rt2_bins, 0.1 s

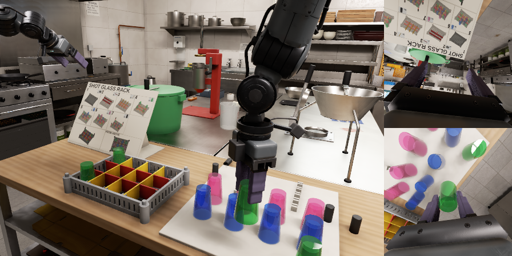R 91 -481 1014, 0 -1 -100, -76 -64 0, 42. L 423 309 1216, 77 0 -64, 0 100 0, 94. Base. Camera -406 -550 1307, 88 36 -31, 38 -92 3

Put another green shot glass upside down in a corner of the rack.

0 132 147 128 128 128 128 179 128 128 128 128 128 128 0 128 128 128
